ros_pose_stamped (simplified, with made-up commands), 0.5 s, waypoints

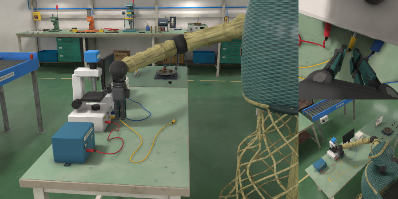R 750 -23 53, 0 0 -100, 13 -99 0, 22. Base. Camera 264 1351 598, 23 -92 -31, -97 -24 -1
pose: {position: {x: 0.7497, y: -0.0235, z: 0.0526}, orientation: {x: 0.998, y: 0.067, z: -0.001, w: 0.001}}
gripper: {position: 0.0216}
base: {forward: 0.0000, left: 0.0000, turn_left: 0.000}

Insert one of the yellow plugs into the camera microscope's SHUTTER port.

pose: {position: {x: 0.7441, y: -0.0237, z: 0.0506}, orientation: {x: 0.998, y: 0.069, z: -0.001, w: 0.001}}
gripper: {position: 0.0000}
base: {forward: 0.0001, left: 0.0000, turn_left: 0.000}
